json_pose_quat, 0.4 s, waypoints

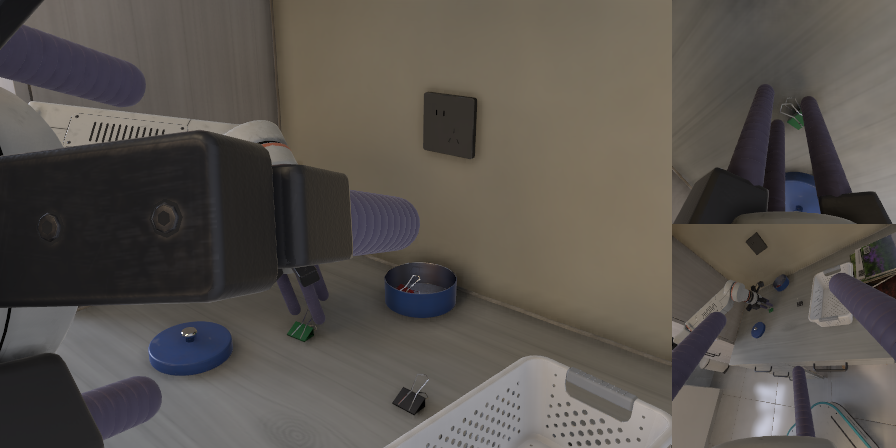R 456 85 400, 35 86 -36, 93 -32 16, 116. L 464 695 36, 22 27 -94, 38 -91 -18, 34. Camera 501 -127 487, 0 93 -37, 100 -2 -4
{"right": {"position": [0.456, 0.085, 0.400], "rotation": [0.273, -0.645, -0.516, -0.494], "gripper": 0.116}, "left": {"position": [0.464, 0.695, 0.036], "rotation": [0.116, -0.968, -0.179, -0.134], "gripper": 0.034}}

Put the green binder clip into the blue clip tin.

{"right": {"rotation": [0.274, -0.644, -0.516, -0.494]}, "left": {"position": [0.468, 0.700, 0.018], "rotation": [0.115, -0.968, -0.179, -0.136]}}
